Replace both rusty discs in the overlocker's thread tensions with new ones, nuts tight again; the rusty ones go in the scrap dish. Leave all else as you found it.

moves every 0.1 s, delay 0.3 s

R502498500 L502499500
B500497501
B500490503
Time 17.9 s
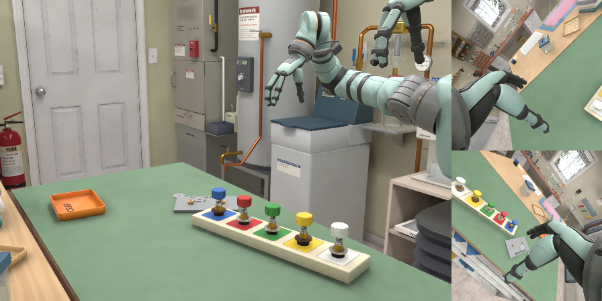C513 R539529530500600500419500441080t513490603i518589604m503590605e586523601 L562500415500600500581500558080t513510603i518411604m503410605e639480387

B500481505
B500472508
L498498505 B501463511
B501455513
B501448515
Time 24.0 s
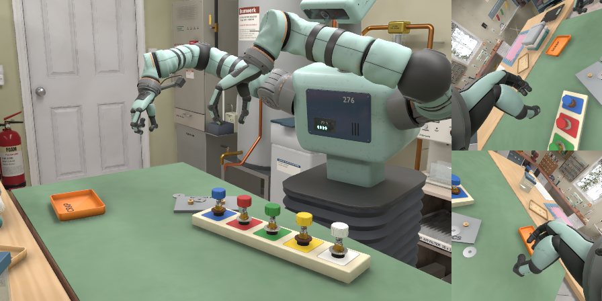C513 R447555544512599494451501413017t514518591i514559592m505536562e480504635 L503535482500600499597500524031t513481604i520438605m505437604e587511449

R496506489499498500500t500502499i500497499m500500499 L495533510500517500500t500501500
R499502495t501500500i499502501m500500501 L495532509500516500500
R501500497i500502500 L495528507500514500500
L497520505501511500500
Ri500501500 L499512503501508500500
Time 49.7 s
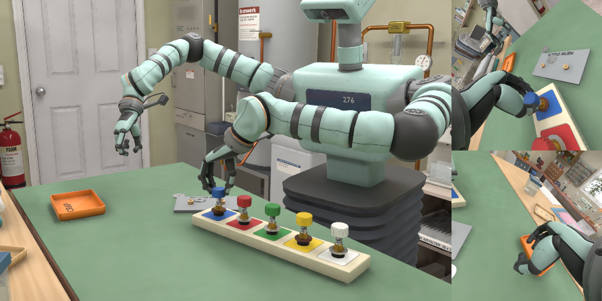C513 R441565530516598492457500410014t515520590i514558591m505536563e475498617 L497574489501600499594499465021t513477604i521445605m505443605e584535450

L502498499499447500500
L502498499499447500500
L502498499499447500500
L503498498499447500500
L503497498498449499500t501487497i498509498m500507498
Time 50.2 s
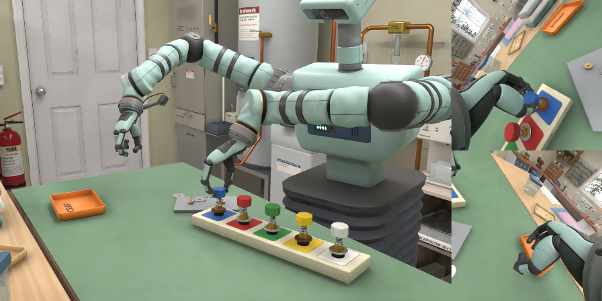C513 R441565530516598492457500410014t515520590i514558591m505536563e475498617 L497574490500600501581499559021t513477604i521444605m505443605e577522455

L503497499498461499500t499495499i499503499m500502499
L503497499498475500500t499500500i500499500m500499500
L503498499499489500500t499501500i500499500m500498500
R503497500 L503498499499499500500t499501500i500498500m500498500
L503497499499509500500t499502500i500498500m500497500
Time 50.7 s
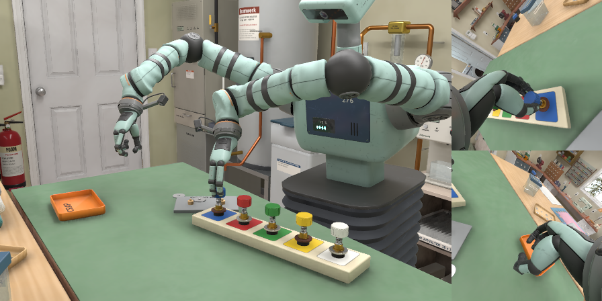C513 R440565530516598492457500410014t515520590i514558591m505536563e475498617 L497574490500600500513500599022t514478604i521444606m505443605e561509474

L502498499500518499500t499503500i500496500m500496500
L501499499500532499500t499503499i500496500m500498500
L501499499500545500500
L502498500500550500500t499501500i499499500
L502498500500551500500
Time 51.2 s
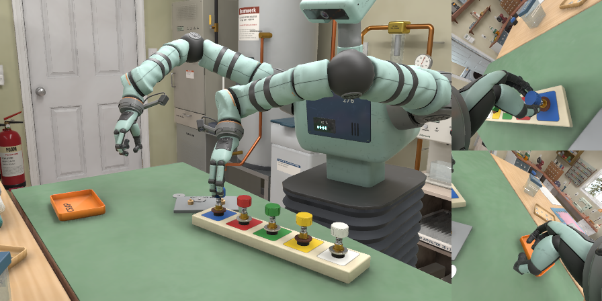C513 R441565530516598492457500410014t515520590i514558591m505536563e475498617 L497574489500600500523500597030t514482605i521440606m505439605e562509473

L501499500500552500500
L501499500500552500500m500499500
L501499499500552500500
L501499499501552500500
L501498499501551500500
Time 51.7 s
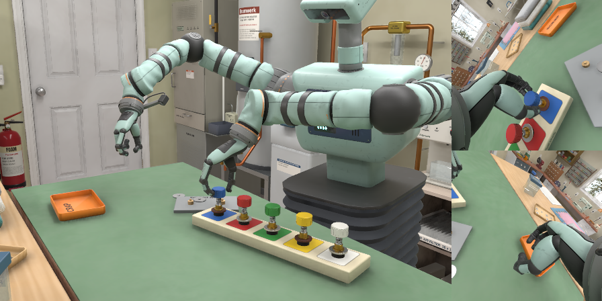C513 R441565530516598492457500410014t515520590i514558591m505536563e475498617 L497574489501600499593500537032t513483604i520438606m505438605e577523454

L501498500501551500500
L501499500501552500500
L501499500500553500500
L501499501500552500500
L501498501500552500500
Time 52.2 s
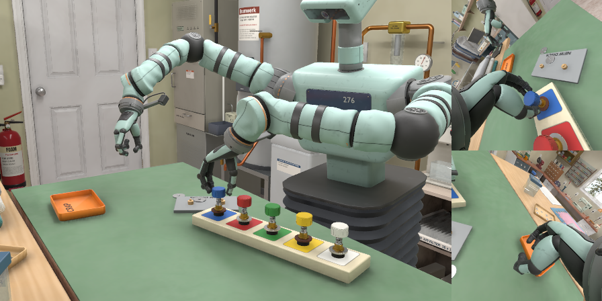C513 R441565530516598492457500410014t515520590i514558591m505536563e475498617 L497573489501600499583499444033t513483605i520438606m505438605e584534450

L501498501500552500500
L502498501500549500500t500497500i500504500m500502500
L502498501499538500500t500495500i500506500m500504500
L502498501499525500500t500495500i500506500
L503498500499512500500t500495500i500506500m500504501
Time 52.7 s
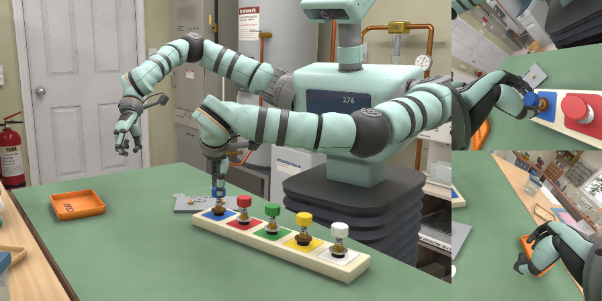C513 R441565530516598492457500410014t515520590i514558591m505536563e475498617 L497574489500600500508500400033t513483605i520438606m505437605e568536463

Lt500501500m500504501
Li500501499m500505500
Lt500497499i500504499m500501499
L502499500499499500500t500489497i499506498m500503498
L502499500499493500500t501482496i498510498m500507497
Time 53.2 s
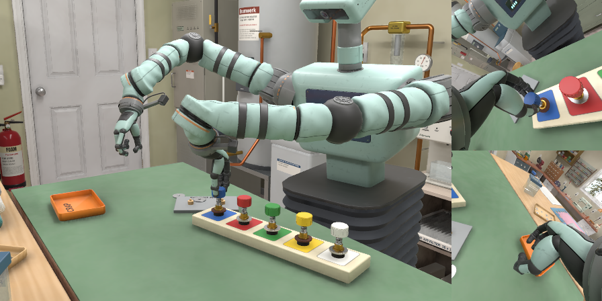C513 R441565530516598492457500410014t515520590i514558591m505536563e475498617 L497574489500600500467500405025t513481605i520444606m505443606e559532476

L503498500499484500500t501482495i498511497m500508497
L503498499500469500500
L502498499500455500500t503482495i499511497m500508497
L502498499500448501500t504481494i498512496
L502498499500447501500m499509497
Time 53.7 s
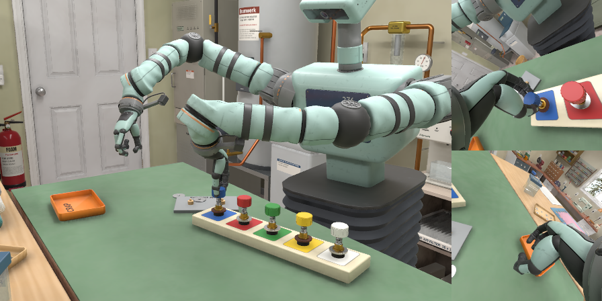C513 R441565530516598492457500410014t515520590i514558591m505536563e475498617 L497574489500600499485499401021t512479604i520445606m505444605e561533471

L502498499500447501500
L502498500500447501500
L503498500500448501500
L503498499500448501500
L503498500500447501500
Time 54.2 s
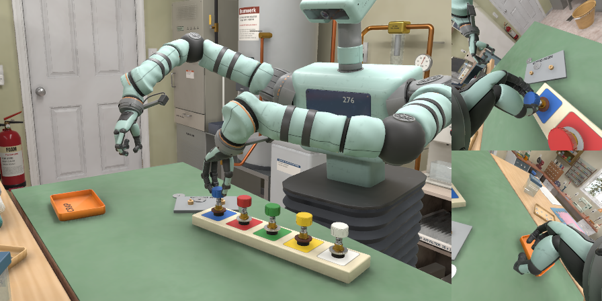C513 R441565530516598492457500410014t515520590i514558591m505536563e475498617 L497574489501600498566498425021t512478604i520444606m505444605e580537453

L503498500500447501500
L502498500500447501500
L502498500499447501500
L503498500499447501500
L502498500499447500500
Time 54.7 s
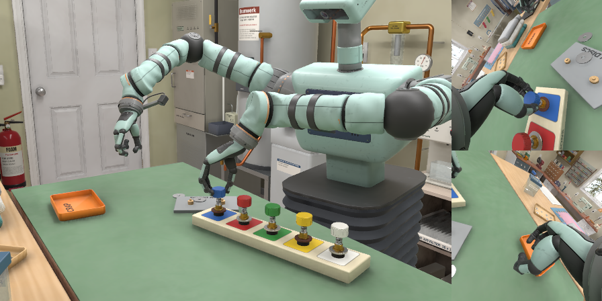C513 R441565530516598492457500410014t515520590i514558591m505536563e475498617 L497574489501600500597499523021t513477604i520444606m505444605e582525451

L502498500499447500500
L503498500499450500500t501487497i499511497m500506498
L503498499499462500500t500495499i500504499m500502499
L502497500499475500500t499500500i500499500m500499500
Lt500501500i499498500m500498500
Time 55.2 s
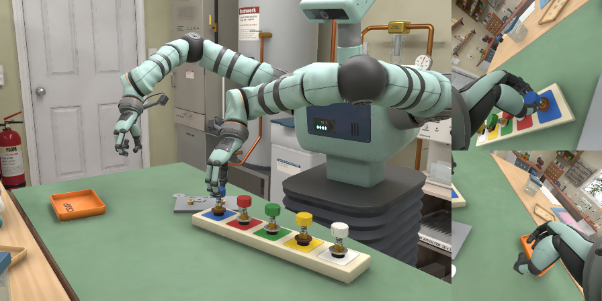C513 R441565530516598492457500410014t515520590i514558591m505536563e475498617 L497574489500600500534500594021t514478604i520444606m505444605e566511467

L503498500500499500500t500501500i499498500m500498500
L502498499500508500500t500502500i499498500m500498500
L502498499500518500500t499504500i500495500m500496500
L502499500500532500500t499504500
L501499500500545500500i500497500
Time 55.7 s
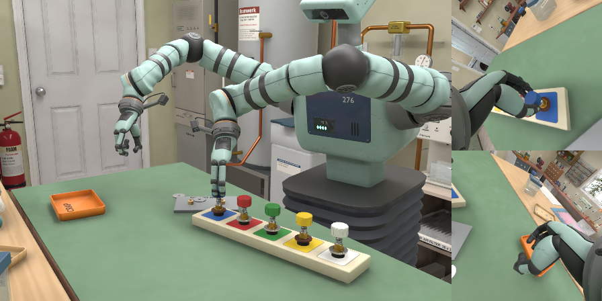C513 R441565530516598492457500410014t515520590i514558591m505536563e475498617 L497573489500600499506501600026t514480605i520441606m505442605e560507477

L501499500500550500500t499501500
L502499500501552500500i500501499
L502499500501552500500
L501499500500552500500
L501499500500552500500
